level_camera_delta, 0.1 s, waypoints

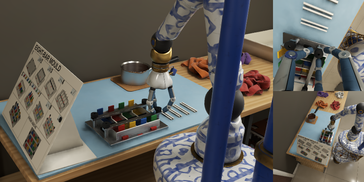R 101 626 1238, 0 100 0, 38 0 -92, 35, tips 0 -25 147, 22 12 147, -22 13 147. Base. Camera 701, 2 41 91, 100 -4 0

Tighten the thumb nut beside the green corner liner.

R501501500501500500485t500508500i493496500m507496500 B500500500
